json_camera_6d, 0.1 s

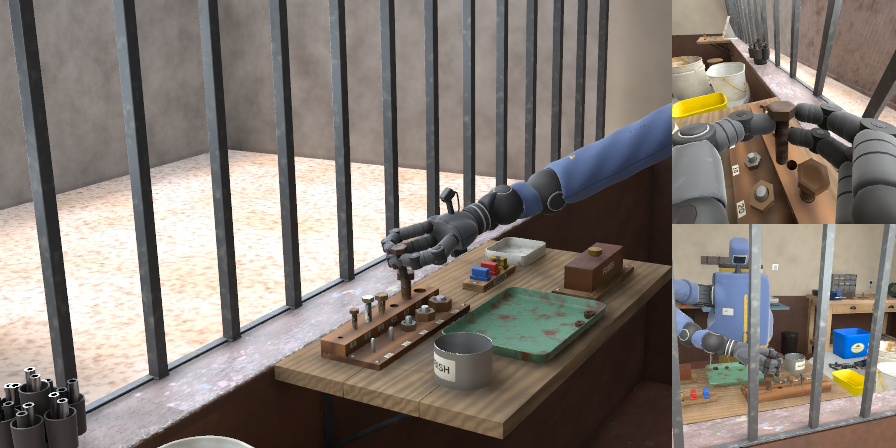R 110 67 1819, -82 39 -41, -50 -16 85, 14, tips 0 -20 158, 15 20 160, -15 14 159. Base. Camera 684, -4 -96 -27
{"arm": {"position": [0.110, 0.067, 1.819], "rotation": [-0.274, -0.905, -0.325, -0.496, -0.157, 0.854], "gripper": 0.014, "thumb": [0.000, -0.020, 0.158], "index": [0.015, 0.020, 0.160], "middle": [-0.015, 0.014, 0.159]}, "base": [0.000, 0.000, 0.000]}

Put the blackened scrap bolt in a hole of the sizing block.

{"arm": {"position": [0.097, 0.083, 1.831], "rotation": [-0.154, -0.950, -0.273, -0.570, -0.140, 0.809], "gripper": 0.001, "thumb": [0.000, -0.013, 0.155], "index": [0.015, 0.014, 0.158], "middle": [-0.015, 0.009, 0.157]}, "base": [0.000, 0.000, -0.001]}
